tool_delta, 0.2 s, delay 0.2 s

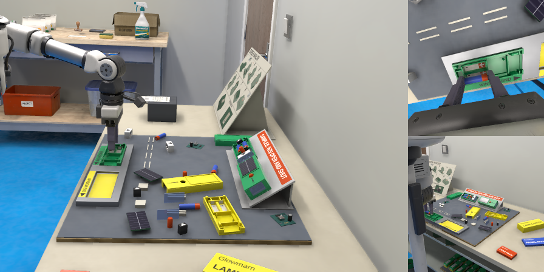R -247 470 1228, 0 100 0, 5 0 -100, 49. Base. Camera 1346, 2 33 94, 100 -5 0

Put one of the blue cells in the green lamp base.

R500500509500500500495
